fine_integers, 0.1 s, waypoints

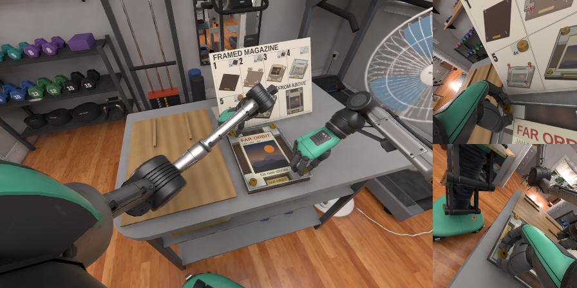R 517 -55 844, 0 0 -100, -65 76 0, 18, tips 15 29 125, 24 62 125, 6 63 125, -10 40 66, -21 39 59. L 592 209 843, 0 0 -100, -31 -95 0, 18, tips 15 -29 124, 24 -62 126, 6 -63 125, -10 -40 66, -21 -39 60. Base. Head 25 40. Camera 128 36 1301, 61 32 -72, 42 -90 -5
51737,-5471,84372,10924,-29447,47,1835,1478,2894,12469,2402,6157,12535,613,6302,12519,-974,3995,6598,-2127,3913,5920,59182,20937,84338,31003,-4952,56,1825,1499,-2925,12416,2373,-6221,12581,603,-6280,12508,-979,-4003,6575,-2116,-3872,6002,0,0,0,4396,7034

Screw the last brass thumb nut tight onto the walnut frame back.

51754,-5442,84309,9628,-29892,45,1532,1478,3294,12369,2395,5977,12594,613,6402,12518,-979,4005,6569,-2139,3926,5926,59143,20999,84297,30755,-6300,50,322,1599,-3525,12316,2348,-6076,12552,604,-6119,12504,-979,-4002,6475,-2168,-3959,5938,-3,15,-5,4296,7045
